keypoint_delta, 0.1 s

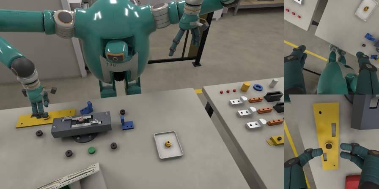R -426 633 526, 0 100 -4, 19 -4 -98, 39, tips 0 -29 130, 12 27 131, -12 28 131. L 188 395 690, 0 100 -1, -81 -1 -59, 126, tips 0 75 145, 12 -74 147, -12 -74 147. Base. Camera 1548, 1 70 71, 100 -2 0

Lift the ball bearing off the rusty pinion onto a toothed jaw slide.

R542467486502499491499501510t500505499i500496500m500496500 L500501499501499501501499501
